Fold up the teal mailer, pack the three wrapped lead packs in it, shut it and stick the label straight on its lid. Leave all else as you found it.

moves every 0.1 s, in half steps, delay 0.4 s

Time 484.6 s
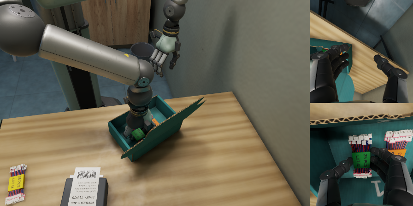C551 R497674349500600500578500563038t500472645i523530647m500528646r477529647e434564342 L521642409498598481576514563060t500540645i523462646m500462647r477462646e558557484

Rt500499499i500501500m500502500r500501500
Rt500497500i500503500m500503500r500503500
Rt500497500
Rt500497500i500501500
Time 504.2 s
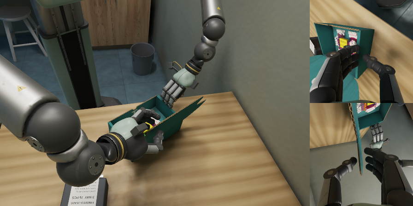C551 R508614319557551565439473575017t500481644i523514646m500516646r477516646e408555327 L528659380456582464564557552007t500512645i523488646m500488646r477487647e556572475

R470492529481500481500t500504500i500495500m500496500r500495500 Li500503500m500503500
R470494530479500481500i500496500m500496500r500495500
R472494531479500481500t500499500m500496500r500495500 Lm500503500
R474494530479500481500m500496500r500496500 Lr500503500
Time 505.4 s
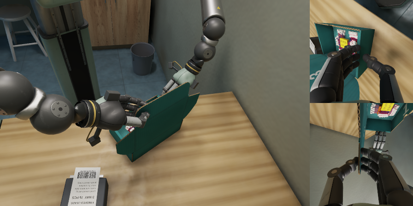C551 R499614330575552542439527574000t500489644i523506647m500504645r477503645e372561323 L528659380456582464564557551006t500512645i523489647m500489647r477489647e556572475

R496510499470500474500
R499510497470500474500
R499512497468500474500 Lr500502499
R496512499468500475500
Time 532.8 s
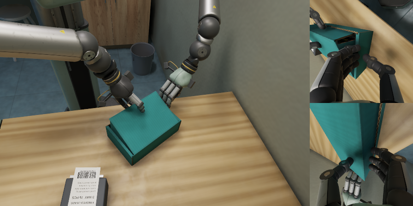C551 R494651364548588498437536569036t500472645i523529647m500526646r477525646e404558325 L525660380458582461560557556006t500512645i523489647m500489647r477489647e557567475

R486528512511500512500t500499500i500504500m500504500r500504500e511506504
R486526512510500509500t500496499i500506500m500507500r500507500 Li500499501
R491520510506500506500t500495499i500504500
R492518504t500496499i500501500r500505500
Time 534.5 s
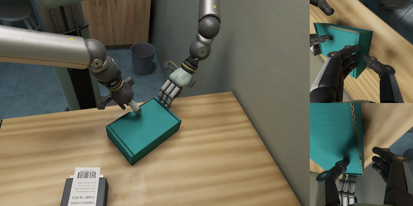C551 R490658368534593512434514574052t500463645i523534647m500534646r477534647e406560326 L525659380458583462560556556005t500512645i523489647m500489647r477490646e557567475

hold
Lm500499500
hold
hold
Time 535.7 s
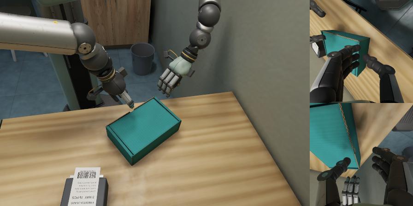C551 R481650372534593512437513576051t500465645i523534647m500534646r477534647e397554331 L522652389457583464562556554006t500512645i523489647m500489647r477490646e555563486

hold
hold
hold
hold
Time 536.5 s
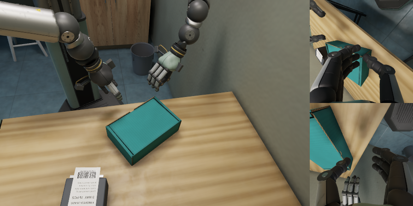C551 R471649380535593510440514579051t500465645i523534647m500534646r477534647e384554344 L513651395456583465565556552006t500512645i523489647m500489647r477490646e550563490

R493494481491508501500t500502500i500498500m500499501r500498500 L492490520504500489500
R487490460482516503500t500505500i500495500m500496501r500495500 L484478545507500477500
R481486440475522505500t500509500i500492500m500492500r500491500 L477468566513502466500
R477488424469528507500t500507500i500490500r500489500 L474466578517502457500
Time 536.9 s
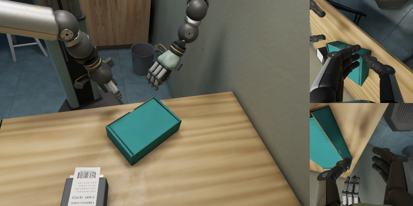C551 R471649380535593510440514579051t500465645i523534647m500534646r477534647e384554344 L513652395456583465564556552006t500512645i523489647m500489647r477490646e550563490

R478488416467530506500t500506500i500494500m500494500r500494500 L473466580519502453500
R479488412465532506500t500505500i500495500m500495500r500496500 L476466576518502455500
R480486414463532503500t500508498i500497499m500496499r500496499e538478512 L485478548511502472500
R478488416463530503500t500502500i500498500m500498500r500498500 Le498486480
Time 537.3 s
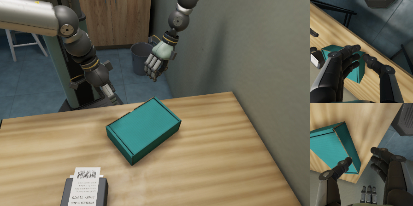C551 R468647367531594488452526584039t500471645i523527647m500528647r477526647e385550344 L509646408477593473576535555006t500512645i523489647m500489647r477490646e550557494

R480490414462530501500t500501500m500499500 L499498504503500499500
R482496417463530499500
R485518420463528499500m500499500 L497500501
R490536424461528496500
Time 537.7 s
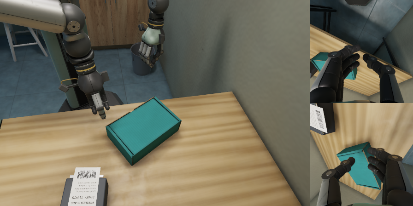C551 R463645347521588458471547583028t500477644i523522646m500523646r477521647e392546346 L507642419497598480582514556006t500512645i523489647m500489647r477490646e550552490

R494546438464526495500
R498548453470520497500
R499540468476514497500
R500530479482510497500
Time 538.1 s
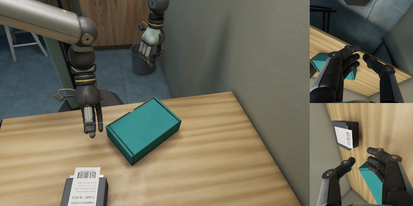C551 R460647328510572432489569572028t500476645i523522647m500522647r477522647e402551350 L507642419497598481581514556006t500512645i523489647m500489647r477490646e550552490

R497516491
R497504497
R497498501500500500500
hold
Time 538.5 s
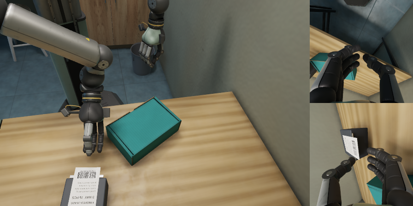C551 R460656320502558419498581558028t500476645i523522647m500522647r477522647e412563356 L507642419497598481581514556006t500512645i523489647m500489647r477490646e550552490

hold
R494506486
R490514472500498500500
R488514465
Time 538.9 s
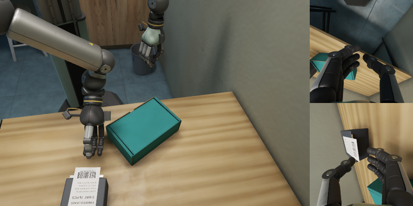C551 R460656319502557418499582557028t500476645i523522647m500522647r477522647e413563357 L507642419497598481581514556006t500512645i523489647m500489647r477490646e550552490

R492510464
R497506463
R497504468e480508490
R498502480e483512493
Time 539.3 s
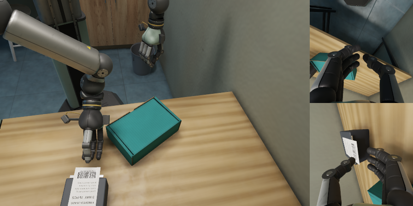C551 R459658315502557418498582557028t500476645i523522647m500522647r477522647e411564356 L507642419496598481581514556006t500512645i523489647m500489647r477490646e550552490

R496500492
hold
Rt500502500i500498500m500498500r500498500
Rt500505500i500495500m500495500r500494500
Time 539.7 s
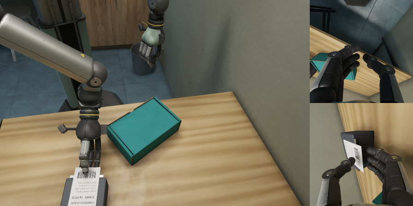C551 R459660308502558418498582558028t500476645i523522647m500522647r477522647e407565353 L507642419497598481581514556006t500512645i523489647m500489647r477490646e550552490

Ri500495500
Rt500505500i500494500m500495500r500494500
Rt500505500i500494500m500495500r500494500
Rt500505500i500494500m500495500r500494500
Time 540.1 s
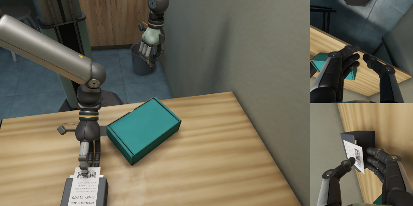C551 R459660307503558418498582558024t500478645i523520647m500520647r477520647e407565353 L507642419497598481581514556006t500512645i523489647m500489647r477490646e550552490

Rt500505500i500494500m500495500r500494500
Rt500505500i500494500m500495500r500494500
Rt500505500i500494500m500495500r500494500
Rt500505500i500494500m500495500r500495500
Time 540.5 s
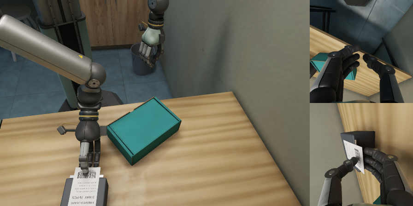C551 R459660307503558418498582558013t500484645i523513647m500514647r477513647e407564353 L507642419497598481581514556006t500512645i523489647m500489647r477490646e550552490

Rt500505500m500495500
Rt500501499i500499499m500499499r500498499
Rt500505497i500498498m500498498r500497498
Rt500506497i500498498r500497498
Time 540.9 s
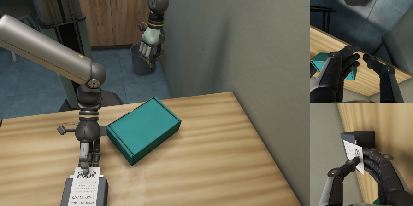C551 R459660307503558418498582558002t500489645i523507647m500509647r477506647e407564353 L507642419497598481581514556006t500512645i523489647m500489647r477490646e550552490

Rt500507497i500497499m500496499r500496499
Rt500507497i500497499r500497499
Rt500508497m500495498r500497499
Rm500494498
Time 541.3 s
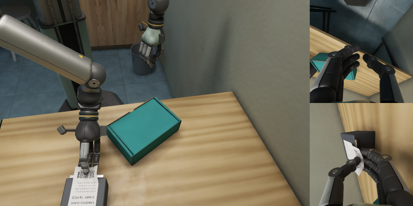C551 R459660307503558418498582558000t500490644i523504645m500508646r477503646e407564353 L507642419497598481581514556006t500512645i523489647m500489647r477490646e550552490

Rt500508497i500498500
Rm500493497r500498499
hold
Ri500499499r500498499
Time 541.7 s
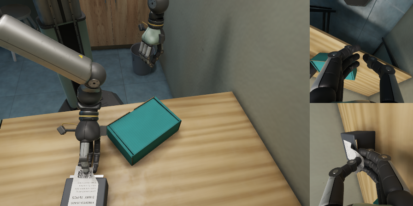C551 R459660307503558418498582557000t500492644i523501645m500508647r477501645e407564353 L507642419497598481581514556006t500512645i523489647m500489647r477490646e550552490

hold
R497496501m500492497
R497480495
R498462487
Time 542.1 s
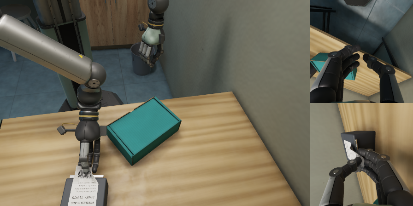C551 R459660307503557418498582557000t500492644i523500645m500508647r477500645e407564353 L507642419497598481581514556006t500512645i523489647m500489647r477490646e550552490

R498454479
R499456475
R500454473
R499456470
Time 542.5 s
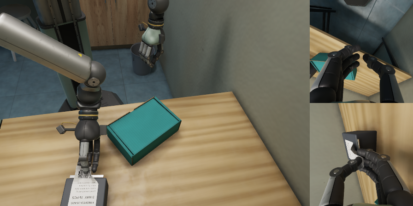C551 R459656306503558418498582558000t500493644i523499644m500507646r477499645e405562352 L507642419496598481581514556006t500512645i523489647m500489647r477490646e550552490

R499458468m500494497
R499460470
R499460470m500491496
R499462470
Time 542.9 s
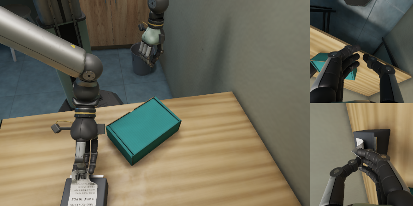C551 R459647301503558418498582558000t500494644i523499644m500507646r477499644e402555350 L507642419497598481581514556006t500512645i523489647m500489647r477490646e550552490

R498476480498500499500
R497490495
hold
hold
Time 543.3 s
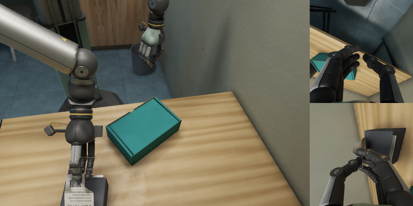C551 R459639294503558418498582558000t500494643i523499644m500508646r477499644e399550349 L507642419497598481581514556006t500512645i523489647m500489647r477490646e550552490

R511498524502494501500 L510498482501514496500t500502500i500498499m500499500r500498500
R525498548502486501500e513492506 L524498461502528492500t500504500i500496499m500496500r500495500
R538496568502480501500e519490506 L537498442502542488500i500496500r500496500
R547496586502476501500e521490513 L546500426502552486500
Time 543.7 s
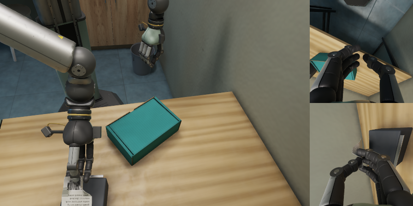C551 R459637293503557418498582557000t500494643i523499644m500508646r477499644e399549349 L507642419497598481581514556006t500512645i523489647m500489647r477490646e550552490

R553496594503474499500e527492513 L549498421504556487500m500499500
R552496596502472501500 L551498422504556487500
R550494595502472501500 L549498423502556486500
R552494596503472499500 L550498419503558484500e475482425
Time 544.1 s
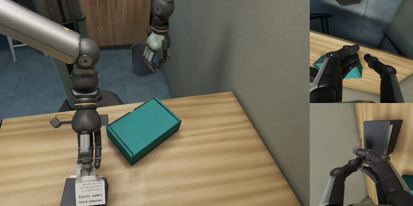C551 R468637307514559420490581558000t500494643i523499644m500508646r477499644e402547350 L515642407499599483595506530013t500516645i523486647m500485647r477486646e549550480

R553496594501474498500 L548498420505558485500
R552496596498474499500 L542500417506558487500
R550498595498472499500 L526510414506558487500
R550500591499472497500e537496524 L512516414506556487500
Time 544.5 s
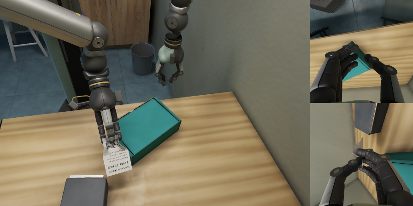C551 R480637327530560426477580555000t500494643i523499644m500508646r477499644e408546353 L526642389502599486599496488014t500516645i523485647m500485647r477485646e545548466

R548522582499472497500t500505498m500489495 L498518420505552489500
R542546567499476497500 L488518429505546491500
R521550542499484497500 L487516448502534492500
R500538521 L490510465502524494500
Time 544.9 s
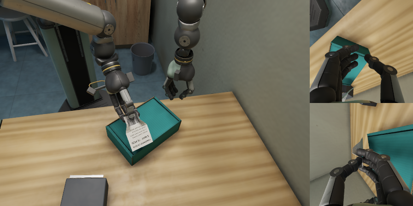C551 R493637347545559433467581549000t500494643i523499644m500508646r477499644e417546358 L533645370505599490584490447014t500516645i523485647m500485647r477485646e535547447

R487530515 L494504486501512496500
R484528518500500500500
R483526520
R484522518 L499498502
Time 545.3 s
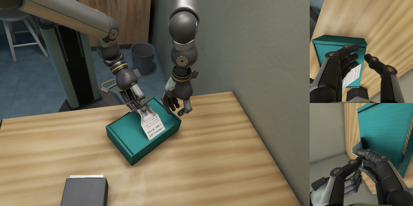C551 R499646357554557438463582543000t500494644i523499644m500507646r477499644e422551362 L531648358508599491566488426014t500516645i523485647m500485647r477485646e524549434

R488514511
R492504504
hold
hold
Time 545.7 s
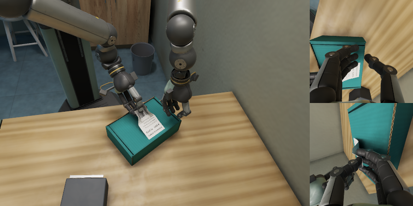C551 R496652361554557438462582543000t500494644i523499644m500507646r477499644e422556363 L531648358508599491565488425014t500516645i523485647m500485647r477485646e523549433

hold
hold
hold
L499498504
hold
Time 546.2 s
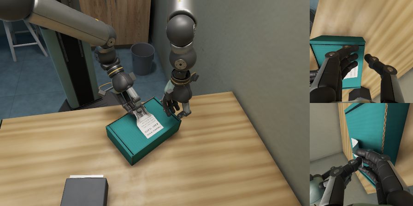C551 R495653361554557438462582543000t500494644i523499644m500507646r477499644e422557363 L531648357508599491565488425014t500516645i523485647m500485647r477485646e523549433

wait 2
Rt500504499r500501501 L475506480
L453514456
L444516445
L445516447
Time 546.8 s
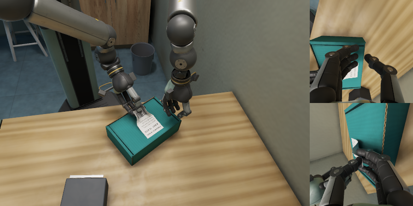C551 R495653361554557438462582543000t500494644i523499644m500507646r477499644e422557363 L531649358508599491565488425014t500516645i523485647m500485647r477485646e523549433

Rt500505498i500499501m500488495r500499500 L446520452
L450524457
L468522475
L487518494
